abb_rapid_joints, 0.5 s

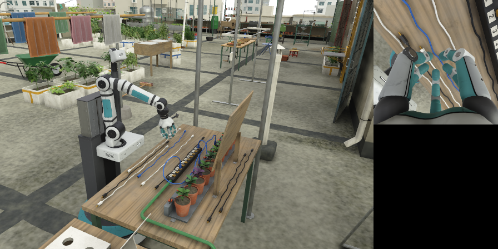R joints -15 -14 126 10 57 94, 429 135 116, 15 18 -97, 12 -98 -17, 30, tips 0 -24 147, 23 -7 147, 13 19 147, -13 18 147, -22 -7 146. Torso joints 480. Base. Camera 1269 -1428 983, -38 83 -40, 91 42 3
MoveAbsJ [-14.8,-13.6,126.1,9.7,56.8,94.2], vmax, fine, tool0;
g_MoveTo 30.4;
Set_thumb [0.0,-23.5,146.5];
Set_index [22.7,-7.1,146.7];
Set_middle [13.4,19.0,146.7];
Set_ring [-13.3,18.4,146.8];
Set_little [-22.0,-7.4,146.4];
Set_torso [480.2];
Set_base [0.0,0.0,0.0];

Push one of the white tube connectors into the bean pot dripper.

MoveAbsJ [-13.6,-10.1,130.8,10.8,57.3,98.3], vmax, fine, tool0;
g_MoveTo 30.6;
Set_thumb [0.0,-23.8,146.0];
Set_index [22.8,-7.2,146.4];
Set_middle [13.6,19.3,146.8];
Set_ring [-13.5,18.8,146.9];
Set_little [-22.3,-7.6,146.5];
